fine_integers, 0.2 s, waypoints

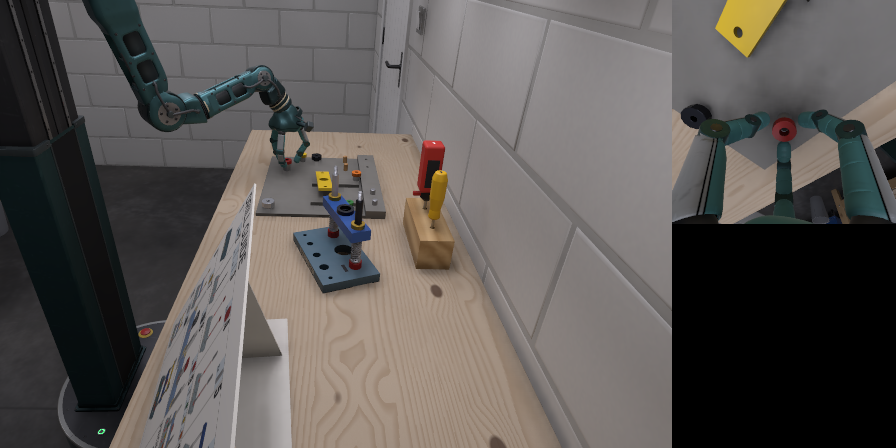R 428 225 43, 0 0 -100, -97 -26 0, 39, tips 0 -28 153, 24 14 152, -24 14 153. Base. Camera 499 -1008 547, 6 86 -51, 100 -4 4
42813,22486,4338,-24937,19079,28,3900,0,-2810,15252,2404,1388,15219,-2385,1377,15267,0,0,0

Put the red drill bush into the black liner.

42816,22495,4350,-24937,19073,26,2904,0,-2309,15251,2003,1187,15219,-1883,1076,15266,15,0,1
